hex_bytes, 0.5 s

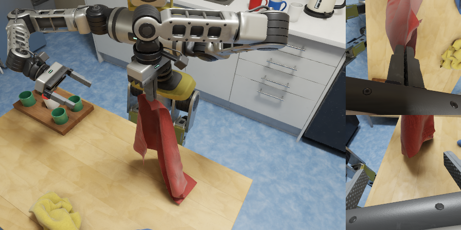R -300 584 652, 86 46 -22, -20 -10 -97, 110. L -54 484 535, 0 100 0, -58 0 -81, 2. Base. Camera 1691, 1 72 69, 100 -1 0

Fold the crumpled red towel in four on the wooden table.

7A67E97E7692A6D9440006CA840679805802640FFF800800800
